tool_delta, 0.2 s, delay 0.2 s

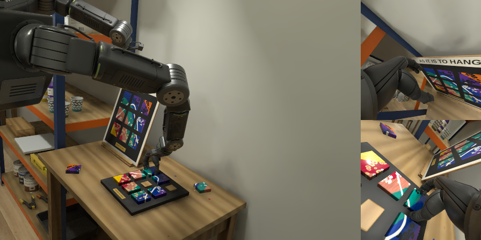R -52 576 1062, 0 100 0, -64 0 77, 53, tips 13 6 105, 20 72 106, 5 71 105, -8 35 48, -18 35 43. L -205 235 1244, 0 100 0, 2 0 -100, 65, tips 12 0 105, 20 -78 105, 5 -78 105, -8 -34 55, -18 -33 50. Base. Camera 607, 4 31 95, 99 -11 0

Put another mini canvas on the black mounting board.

R529522461500500487499t500501500i500500500m500501500r500499503l500499503 L500500500500500500499t500500500i500500500m500500500r500500499l500500500 B500500500
